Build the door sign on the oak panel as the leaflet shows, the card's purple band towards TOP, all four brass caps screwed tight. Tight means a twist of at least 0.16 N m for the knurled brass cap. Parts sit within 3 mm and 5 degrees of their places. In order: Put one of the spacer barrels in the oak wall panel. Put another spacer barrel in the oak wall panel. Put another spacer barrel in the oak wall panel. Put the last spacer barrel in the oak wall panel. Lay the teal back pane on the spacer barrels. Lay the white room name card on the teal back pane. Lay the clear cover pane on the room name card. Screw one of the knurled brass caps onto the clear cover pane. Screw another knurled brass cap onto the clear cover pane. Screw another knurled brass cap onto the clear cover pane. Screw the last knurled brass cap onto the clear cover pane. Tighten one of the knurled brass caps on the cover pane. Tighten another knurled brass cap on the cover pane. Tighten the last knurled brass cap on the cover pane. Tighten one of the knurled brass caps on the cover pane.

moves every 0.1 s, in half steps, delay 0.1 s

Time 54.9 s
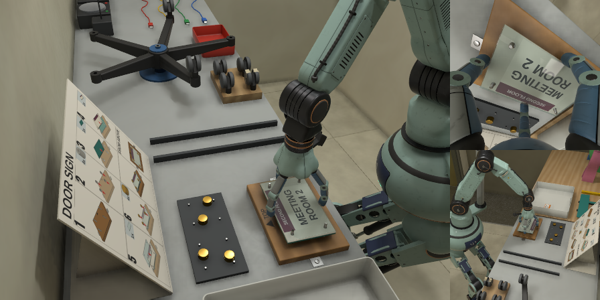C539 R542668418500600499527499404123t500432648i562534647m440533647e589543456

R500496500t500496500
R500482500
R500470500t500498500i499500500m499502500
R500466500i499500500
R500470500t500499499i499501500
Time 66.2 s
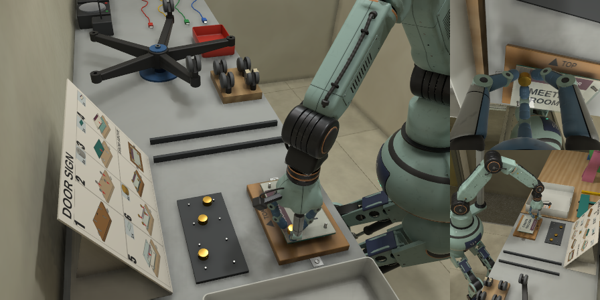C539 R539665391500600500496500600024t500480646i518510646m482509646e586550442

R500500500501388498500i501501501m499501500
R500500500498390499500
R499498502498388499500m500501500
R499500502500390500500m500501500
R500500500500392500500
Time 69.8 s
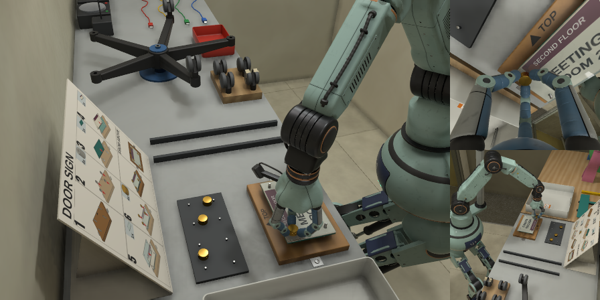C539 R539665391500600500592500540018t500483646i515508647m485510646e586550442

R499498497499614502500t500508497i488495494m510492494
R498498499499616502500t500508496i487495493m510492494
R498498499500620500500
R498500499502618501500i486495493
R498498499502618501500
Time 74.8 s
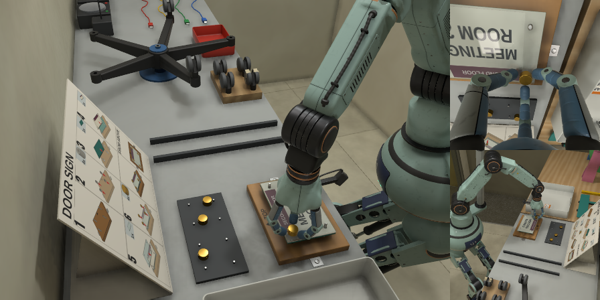C539 R539664391500600500491500400028t500479646i519511647m481511646e586549443

R501500498500390500500
R500500500501388498500
R500500500501390498500
R500500500500390500500
R500500500500390500500
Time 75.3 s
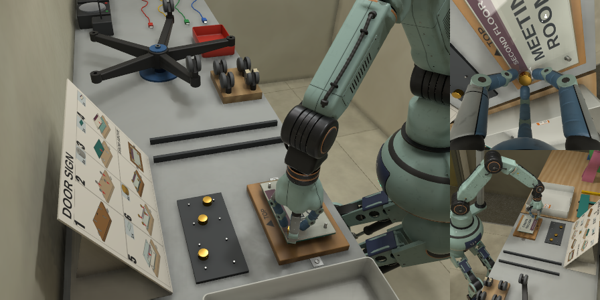C539 R539664391500600500581500441028t500479646i519511647m481511646e586550442

R500500500500388500500
R500500500498388499500
R500500500498392499500
R502500501500410500500
R502500501500430500500
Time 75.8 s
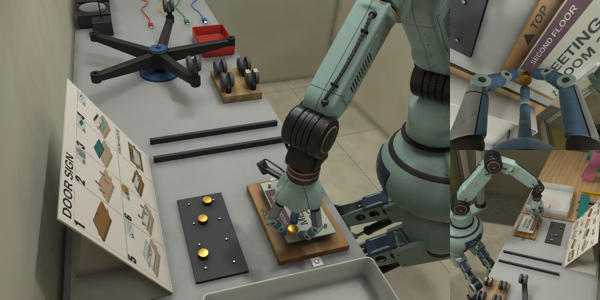C539 R539664391500600500592500538028t500479646i519511647m481511646e586550442

R500500500500460500500
hold
hold
Rt500504500i496497500m504498500
R500500500500502500500
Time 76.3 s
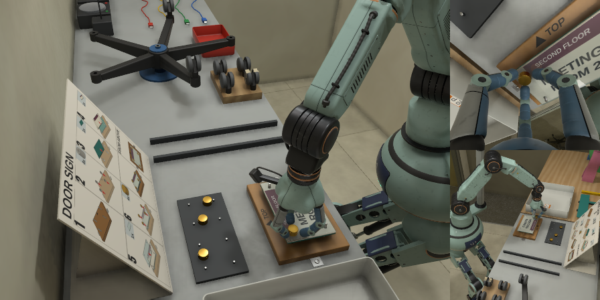C539 R539664391500600500580500560027t500479646i519511647m481511646e586549442

R500500500500506500500t500504500i496497500m504498500
R500500500500512500500t500504500i496498500m504498500
R500502500500530500500t500501500i498499499m501499499
R500502500500552500500t500504498i493497496m506496497
R500500500500580500500t500508496i489494494m510493494
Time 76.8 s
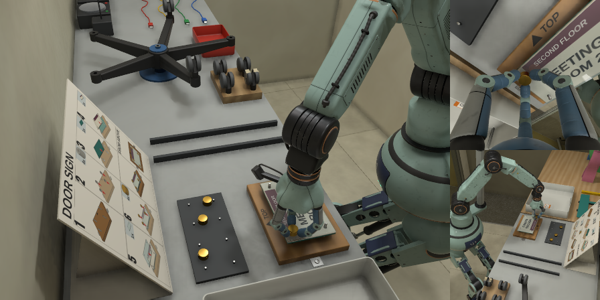C539 R539665391500600500589500545019t500482647i515508647m485509646e586550442

R498500499500604500500t500509496i487494494m511493494
R498500499500614500500
R498500499502618501500t500508496
R500498500502618501500m510492494
R498500499499616502500i487494493
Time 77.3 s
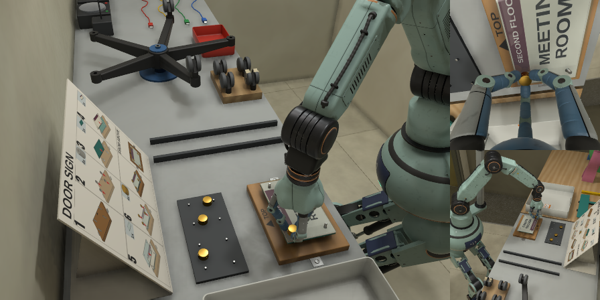C539 R539665391500600500586500449017t500484646i515508646m486509646e586550442

R498500499499618502500
R497498501500616500500
R497498501500616500500
R497500501500618500500
R499500502500618500500
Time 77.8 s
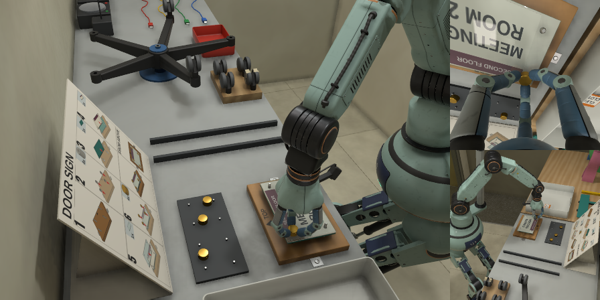C539 R539665391500600500492500400017t500484646i515507646m486509645e586550442

R499498502502616501500
R499498502502618501500i487495493m509493495
R499500502500616500500
R499500502500616500500
R499500502500616500500
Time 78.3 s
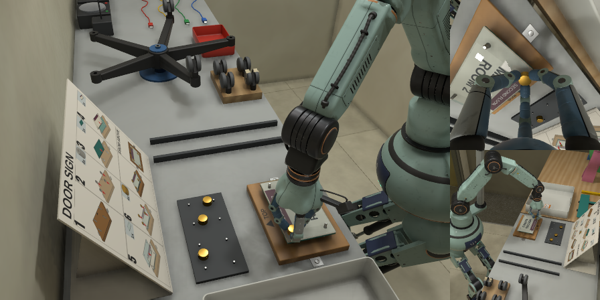C539 R539665391500600500407500463017t500483646i515507646m486508645e586550442

R499500502502614501500
R501498503502618501500
R501498503499620502500
R501500503499616502500
R502500501500618500500
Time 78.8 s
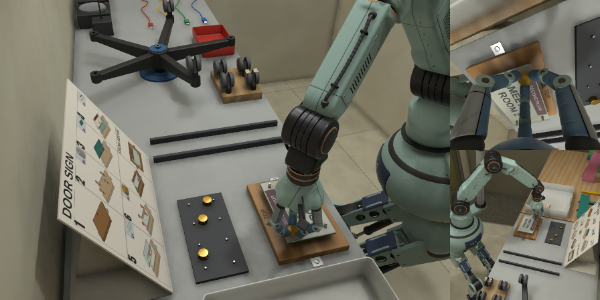C539 R539665391500600500425500566017t500483646i514507646m486508645e586550442

R500500500502618501500
R500500500502616501500
R500500500500614500500i488496494
R500498500500598500500
R500498500500576500500
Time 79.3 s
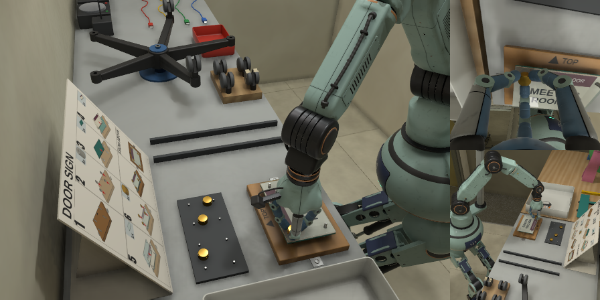C539 R539665391500600500523500597017t500483646i514508646m485508646e586550442

R500500500500542500500
R500500500500516500500
hold
hold
R500498500500496500500t500506497i492496496m508495496
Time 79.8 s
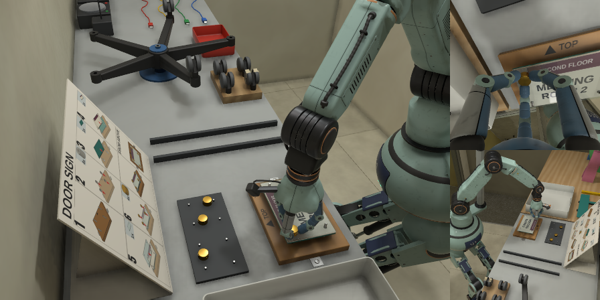C539 R539665391500600500548500588017t500483646i514508646m485508646e586550442

R500498500500492500500t500502499i497499499m503498499
R500500500500478500500t500499500i501501500m499501500
R502500501500458500500t500497500i503502500m498502500
R502500501500426500500
R500500500500400500500m499501500
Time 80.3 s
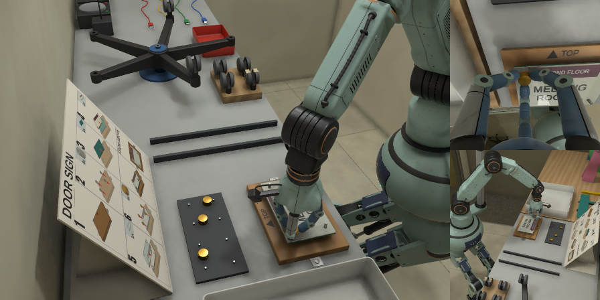C539 R539665391500600500525500597022t500481646i516510646m483509646e586550442

R500500500500386500500
R500500500500384500500t500499500i502501500m499501500
R499500502500384500500m498501500
R499500502499386497500t500499501i502501501
R500500500499384497500t500499501
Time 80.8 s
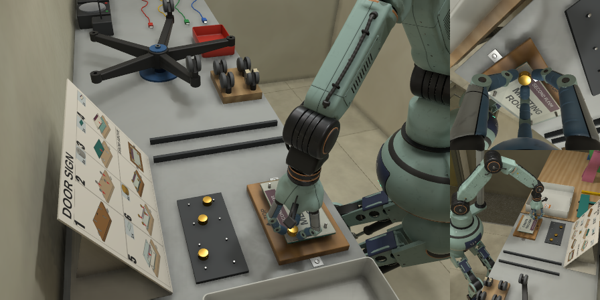C539 R539665392500600500427500569026t500479646i518511646m482510646e586549442

R498500499500386500500
R498500499500384500500
R500500500500384500500
R500500500500384500500
R500500500501384498500
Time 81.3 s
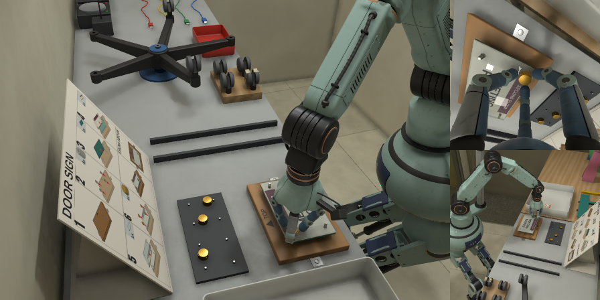C539 R539665392499600500406499467028t500478647i519511647m481511646e586550442

R500500500501386498500
R500500500498386499500
R500500500498386499500
R500500500500386500500
R499500497500382500500
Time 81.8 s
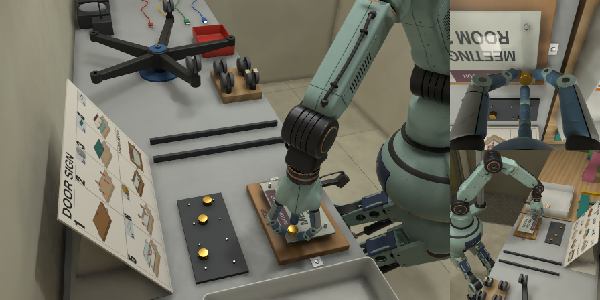C539 R539665392500600500485500401028t500478647i519511647m481511646e586550443

R501500498500384500500
R500500500500386500500
R500500500500388500500
R500500500500402500500
R500500500500424500500
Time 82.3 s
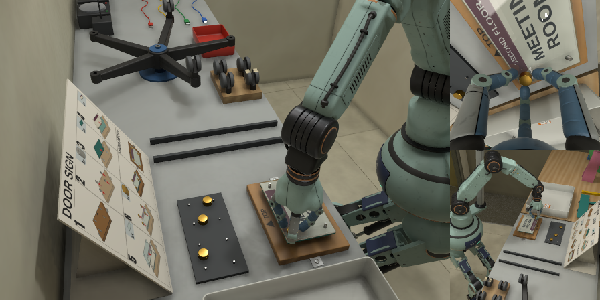C539 R539665391500600500579500439028t500478647i519511647m481511646e586550442

R500500500500460500500
R500500500500488500500
hold
hold
Rt500505500i495497500m509495501
R500500500500502500500
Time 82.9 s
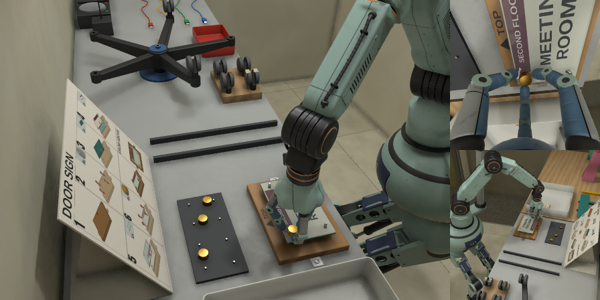C539 R539665391500600500592500462028t500478647i519511647m481511646e586550442

R500500500500506500500t500506500i495497500m505498500
R500502500500510500500t500506500i499499500m500500499
R500502500500526500500t500505497i493496496m509495495
R500502500502548501500t500513493i481489489m520488488
R502502501502574501500t500515491i478488487m523486486
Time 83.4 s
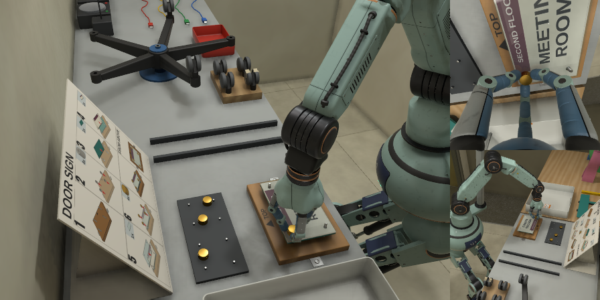C539 R539665391500600499588500452018t500484647i516509647m486509647e586550442

R502500501500596500500
R499500502500608500500t500517490i476489485m524486484
R499500502500616500500t500520489i473488483m526485482
R502500501500614500500t500522487i470486479m529483479
R502500501500618500500t500523487i469486478m529482478
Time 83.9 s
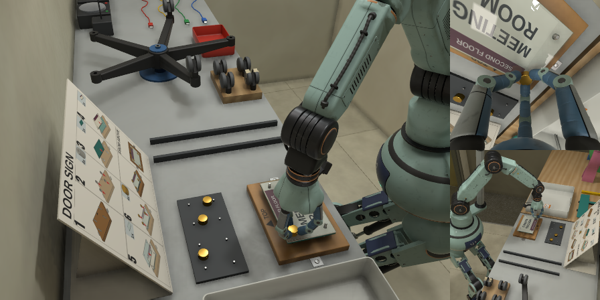C539 R539665391500600500518500402015t500485646i516507646m488508646e586550442

R500500500500618500500
R500500500502618501500t500523486
R500500500502614501500
R501500498500614500500t500518491i474490485m523485485
R501500498500606500500t500516491i476492486m521486486
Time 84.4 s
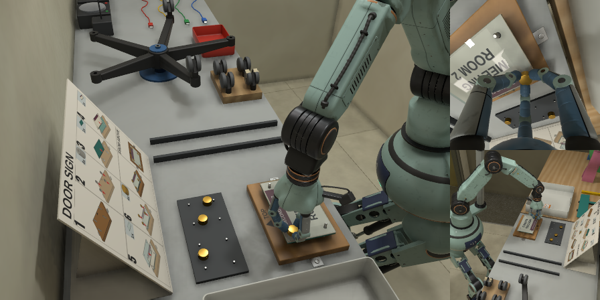C539 R539665392500600500421500438015t500485646i516507646m488507646e586550442

R501500498500588500500t500519490i473491484m524484484
R501500498500560500500t500521488i470489481m526482481
R498500499500534500500t500524486i468488478m528480478
R498500499500522500500
R498500499500520500500
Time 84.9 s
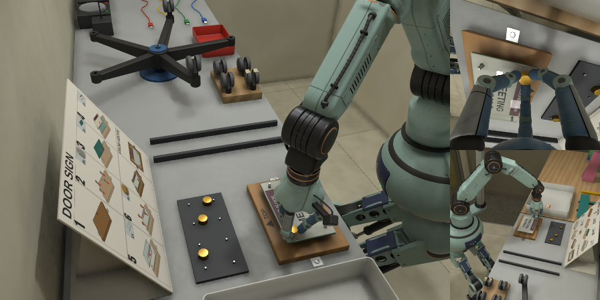C539 R539665392500600500400500503015t500484646i515507646m488508646e586550442

R498500499500520500500
R500500500500496500500
Ri467490478m527479478
hold
hold
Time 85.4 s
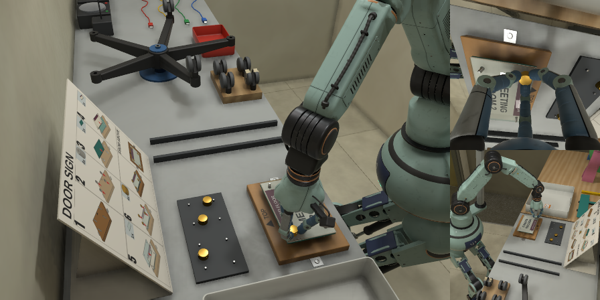C539 R539665392500600501400500509015t500485646i515507646m488508646e586550442

hold
Rt500517490i477490486m520485486
R500498500t500505498i492497497m506495497
R500496500t500499500i501501500m499501500
R497492501t500497500i503502500m498502500
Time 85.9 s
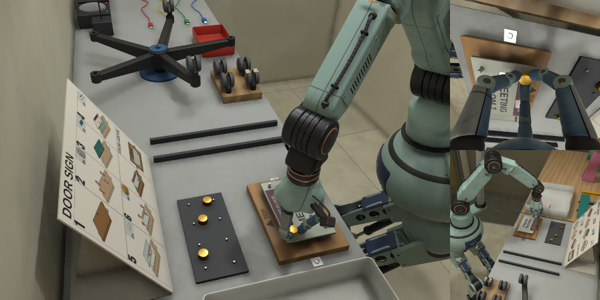C539 R539665392500600501400500509016t500484646i516508646m487507647e586550442

R490476502500496500500t500495499i504503499m495503499
R475464509500492500500t500494499i504503499m493504499
R435474520500480500500t500496500i502502500m495503500
R398494530498466499500
R378508535498460499500t500500501
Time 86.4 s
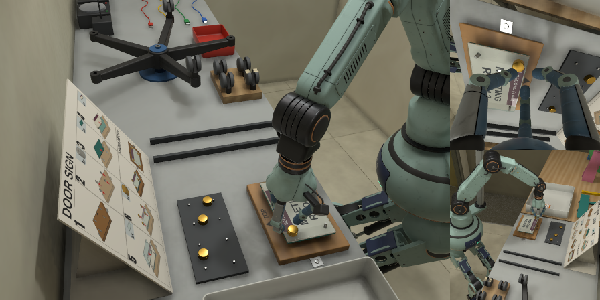C539 R532659394500600500400500501030t500477646i520511646m481511646e585550444

R378514537500460500500
R380518536500460500500
R388522532499460502500
R410520527499466502500
R435516520501476503500
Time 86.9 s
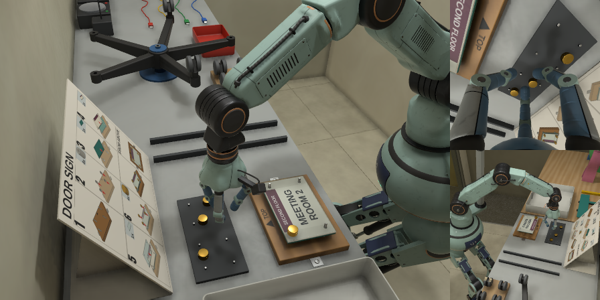C539 R500663403501600500407501464031t500477647i520511646m480512647e568566444

R467508510501488503500
hold
hold
R500500500
R498504499
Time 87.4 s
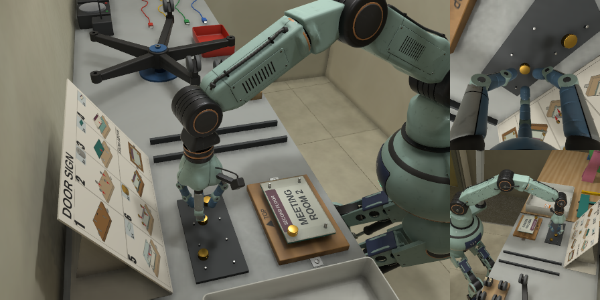C539 R491665406500600500412500453030t500477647i520511646m480512647e563572444

R500518500
R500534500
R500540500
R500538500
R500522500
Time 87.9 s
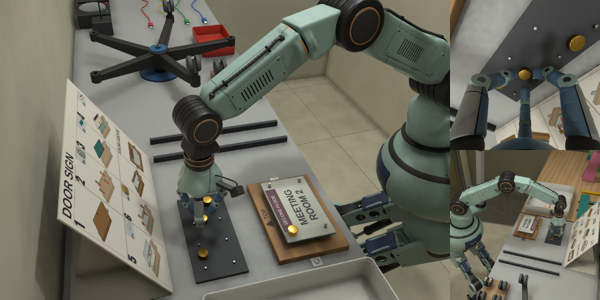C539 R491671406500600500412500453030t500477647i520511646m480512647e562575443

hold
hold
Rt500506499i496498500m504497500
hold
Rt500505500i496498500m504497500
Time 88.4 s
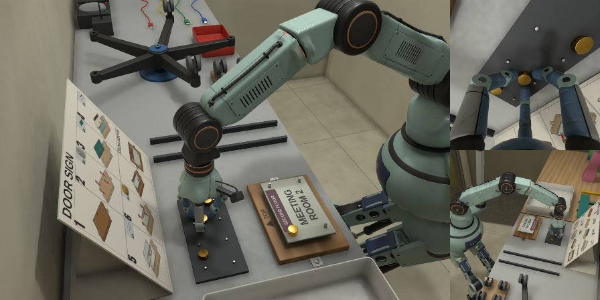C539 R491674406500600500412500453026t500480646i519510646m482511647e561576443

Rt500504500i496498500m504497500
Rt500501499i498499499m502499499
Rt500504498i494497497m506497497
R500496500t500506497i491495495m509495495
R500472500
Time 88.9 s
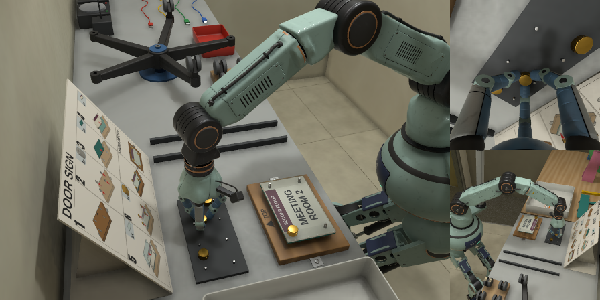C539 R491674406500600500412500453018t500483646i516509646m485508646e561576443

R502446501500498500500
R511432505500484500500t500506497
R519432511500464500500i492495496
R527454514500440500500
R534480517500420500500t500507497i491494496m508496496
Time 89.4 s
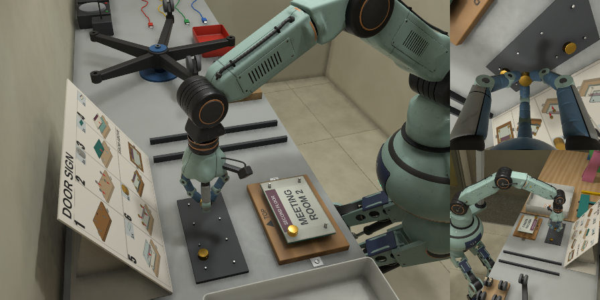C539 R494659408499600500422499437017t500484646i515509646m486508646e565568445

R538494518501412498500t500508497i490494495m510495495
R539496521501412498500
R541496522500412500500i490494495
R546496524500410500500
R551496524501412498500
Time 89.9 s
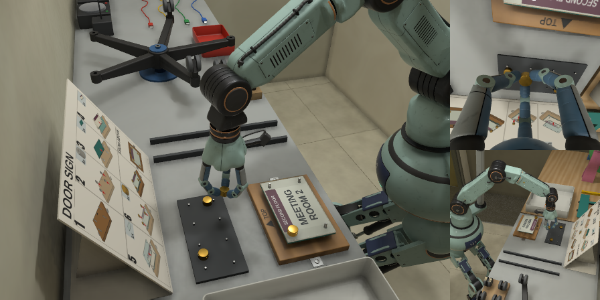C539 R504657413499600500493500400017t500484646i515508646m486508646e573558450

R550498526501410498500
R543500523501410498500
R538500518501410498500
R534498517501412498500
R532498516500412500500
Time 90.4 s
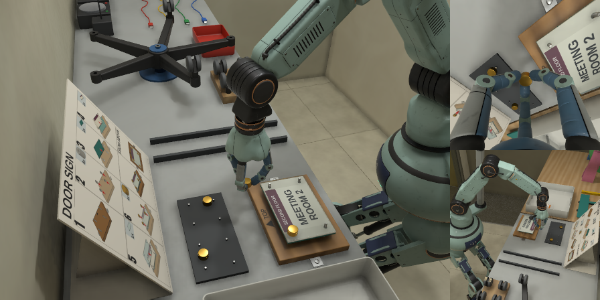C539 R516657419500600500570500429017t500484646i515508646m486508646e580550455

R534500517500412500500
R536500518501412498500
R538498518501412498500
R536498518499416497500
R529500514498434499500
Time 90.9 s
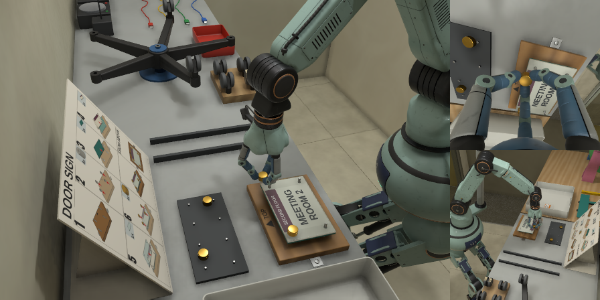C539 R526657424500600500600500504017t500484646i515508646m486508646e587544459

R521500511500452500500
R510500507500474500500
R504500502
hold
hold
R501518498
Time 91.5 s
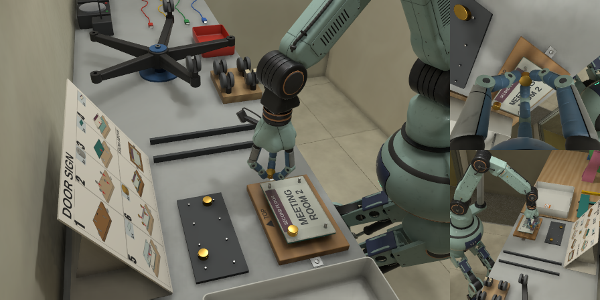C539 R530657426500600500594500534017t500484646i515508646m486508646e590542461

R501534498
R500532500
R500522500
R500518500t500508496i490493495m509494496
R500514500
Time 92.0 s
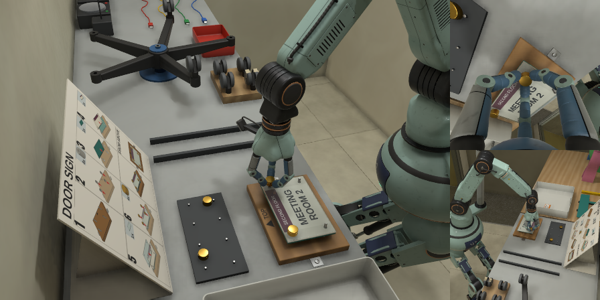C539 R530663426500600500594500533017t500484646i515508646m486508645e587544459

R500508500
hold
hold
R500502500500528500500
R498502499500558500500
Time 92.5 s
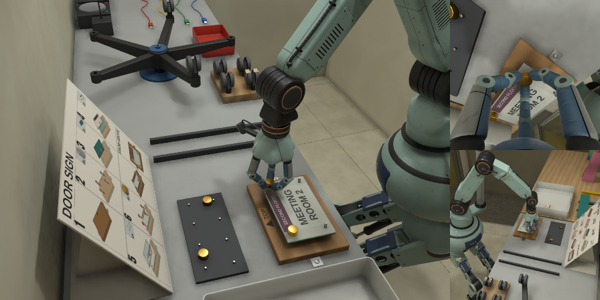C539 R530665426500600500595500531016t500485645i515508646m487508646e586545459

R498502499500588500500
R497502501500608500500
R497502501500616500500
R497502501500618500500
R497502501500618500500i488493494m508494495
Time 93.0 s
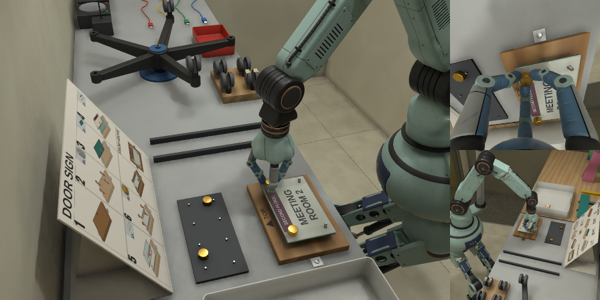C539 R530665426500600500582500443016t500485645i516508646m487508646e586545459

R499502502500618500500
R499502502500620500500
R499502502500618500500
R499502502500620500500
R499502502500620500500
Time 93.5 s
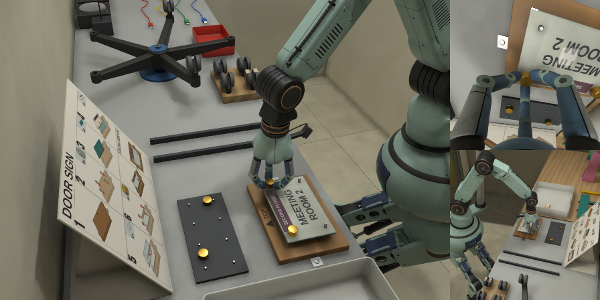C539 R530665426499600500487500401016t500485645i516508646m487508645e586545459

R501502503500620500500
R501502503500618500500
R501502503500620500500
R501502503500620500500
R502502501500620500500
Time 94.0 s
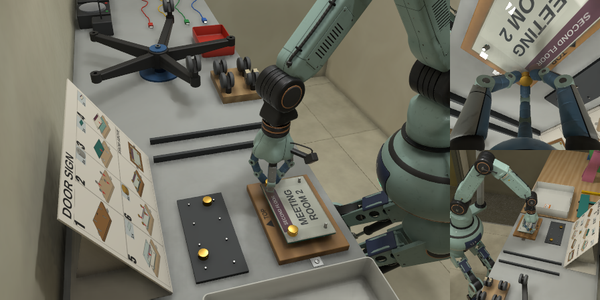C539 R530665427500600500405500469016t500485645i516508646m487508645e586544459

R502502501500618500500
R502502501500618500500
R503502499502620501500
R503502499502620501500t501507497i487494493m506494496
R501502498500618500500
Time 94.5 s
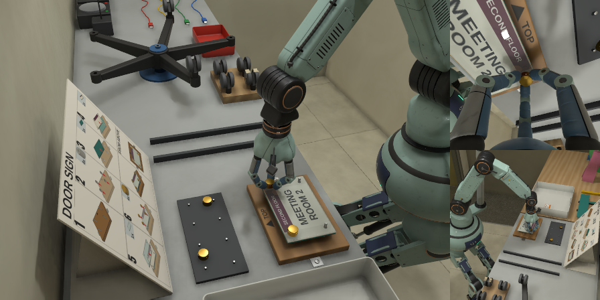C539 R530665426500600500430500572016t500484645i516508646m487507645e586544459

R501500498500618500500
R501500498500620500500
R501500498502618501500
R501500498502614501500t501507497m508496496
R499500497500596500500
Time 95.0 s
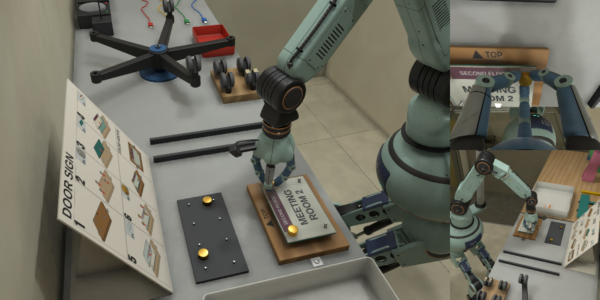C539 R530665426500600500534500594016t500484645i515508645m486507645e586544459

R499500497500574500500
R501500498500542500500
hold
hold
R500500500500496500500t501505498i491495496m506496498
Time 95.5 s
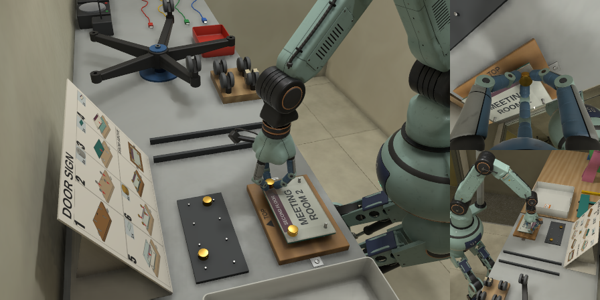C539 R530665426500600500572500569016t500484645i515508646m487507645e586545459

R500500500500492500500t500502499i497498499m502499499
R500500500500478500500t500499500i501501500m499501500
R500500500500458500500t500497500i503501500m498502500
R500500500500428500500
R499498502500404500500
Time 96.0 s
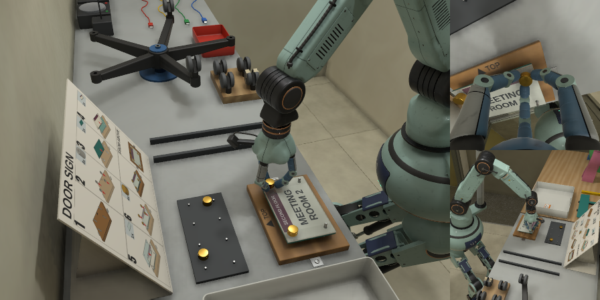C539 R530665426500600500553500585021t500482646i517510646m485508646e586545459

R499498502500394500500
R499498502500390500500t500499500i499500500m498501500
R499498502500390500500
R499500502500390500500
R499500502498390499500t500499500i501501500
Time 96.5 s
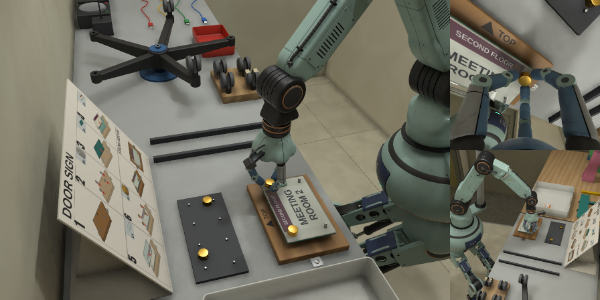C539 R530665426499600500456500590024t500480646i518510646m483510646e586544459

R499500502499390497500t500498501m499501501
R498500499500390500500i501501501m499501501
R498500499500388500500
R500500500500390500500m499500500
R500500500500392500500
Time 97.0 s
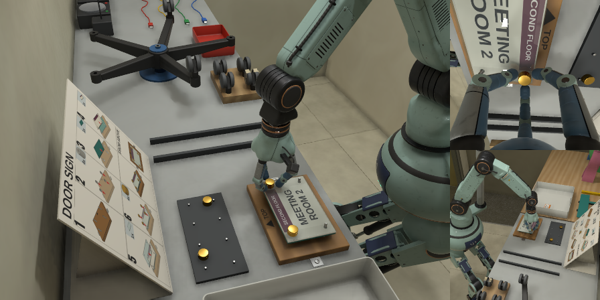C539 R530665426500600500400500507027t500478646i519511647m482511647e586544459

R500500500500390500500
R500500500501390498500
R500500500501390498500
R499500497500390500500
R499500497500390500500
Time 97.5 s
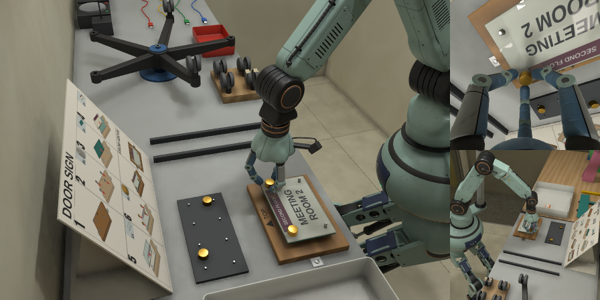C539 R530665426500600500444500417027t500478647i519511647m481511647e586544459

R500500500500390500500
R500500500498390499500
R500500500500390500500
R500500500500390500500
R501500498500390500500
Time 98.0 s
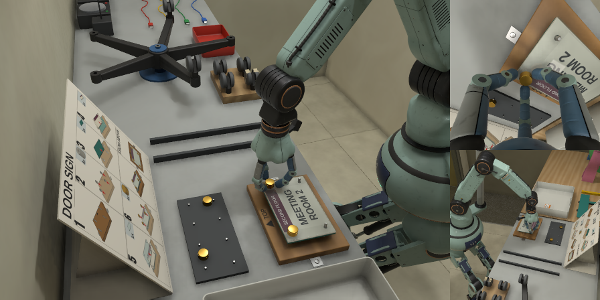C539 R530665426499600500543500410027t500478647i519511647m481511647e586544459

R500500500500390500500
R502500501500390500500
R502500501500390500500
R500500500500396500500
R500500500500408500500
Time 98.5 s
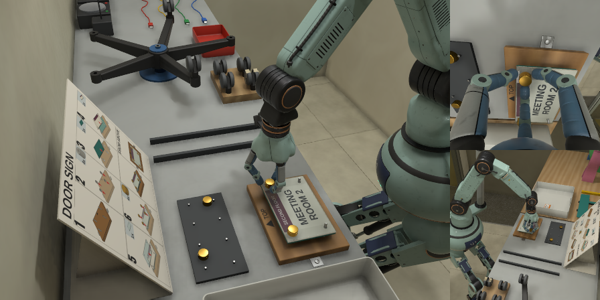C539 R530665426500600500598500481027t500478647i519511647m481511647e586544459

R500500500500430500500
R500500500500460500500
hold
R500500500500498500500
hold
